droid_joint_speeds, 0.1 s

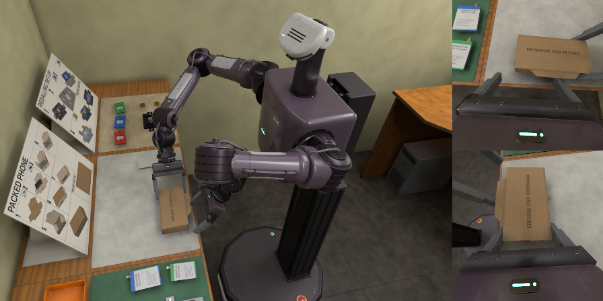R joints 77 56 -102 105 -40 14 -130, 449 -96 24, 2 64 -76, 100 -3 -1, 91. L joints 104 -2 -128 126 -73 -44 36, 387 35 39, 63 -4 -77, -8 -100 -1, 110. Torso joints 715. Base. Camera 520 741 1006, -23 -70 -67, -96 27 5

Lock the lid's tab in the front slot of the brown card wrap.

[0.03, 0.01, 0.00, 0.02, -0.02, 0.01, 0.02, 0.26, 0.28, 0.62, 0.28, 0.08, 0.49, 0.85, -0.92, 0.00, -0.012, 0.000, 0.000, 0.00]
